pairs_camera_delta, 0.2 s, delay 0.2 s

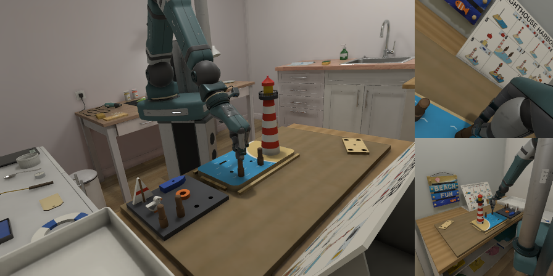R 86 44 672, 12 93 33, 45 25 -86, 0, tips 14 42 124, 16 52 126, 6 44 72. Base. Camera 1239, -12 -93 -34

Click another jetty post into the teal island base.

position x=+1 y=+12 z=+4 rotation rx=+0.5 ry=-0.1 rz=+0.2 thumb thumb_x=+2 thumb_y=+14 thumb_z=-4 index index_x=+2 index_y=-12 index_z=-5 middle middle_x=+0 middle_y=+0 middle_z=-6 | base forward=+0 left=+0 turn_left=+0.0
